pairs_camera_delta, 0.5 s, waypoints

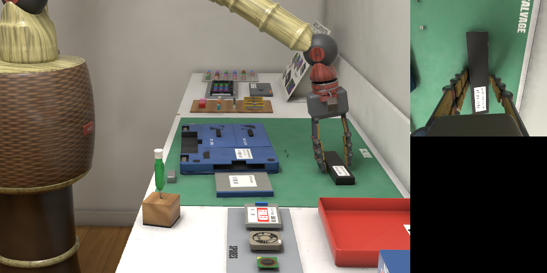R 323 58 1503, 18 94 28, 98 -18 -3, 52. Base. Camera 511, -1 -96 -28

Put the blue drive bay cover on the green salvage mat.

position x=-2 y=-32 z=-8 rotation rx=+0.0 ry=-0.2 rz=+0.7 | base forward=+0 left=+0 turn_left=+0.0
